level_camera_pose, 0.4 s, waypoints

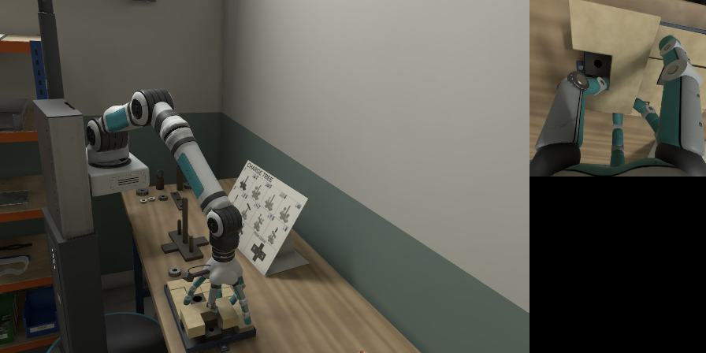R -71 718 899, -1 100 -1, 35 1 94, 48, tips 0 -31 146, 89 -29 145, 19 26 146, -19 26 146, -89 -29 145. Base. Camera 797, 2 35 93, 100 -7 0
R482680475499600499535501594048t500500500i500500500m500500500r500500500l500500500 B500500500

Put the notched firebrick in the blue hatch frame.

R483680475502600497534503594033t500522489m486485490r513486492
